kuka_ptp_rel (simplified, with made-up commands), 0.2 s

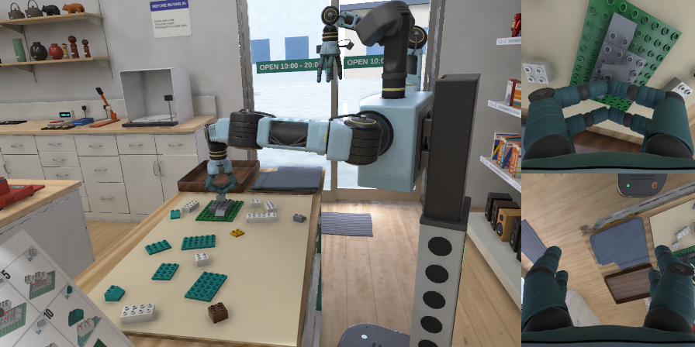R joints 2 140 27 92 -36 107 113, 360 -311 426, 0 0 -100, 0 100 0, 112, tips 19 -66 131, 19 66 131, -19 66 131, -19 -66 131. L joints 98 22 -109 65 -76 79 83, 579 141 68, -1 0 -100, 74 68 -1, 0, tips 19 6 109, 19 -7 109, -19 -5 108, -19 6 108. Torso joints 649. Base. Camera -171 1039 518, 52 -80 -31, -85 -53 -6

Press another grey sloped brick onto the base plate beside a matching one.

L: PTP_REL {A1 0.21, A2 1.41, A3 -0.52, A4 -0.39, A5 0.55, A6 -0.12, A7 12.32}
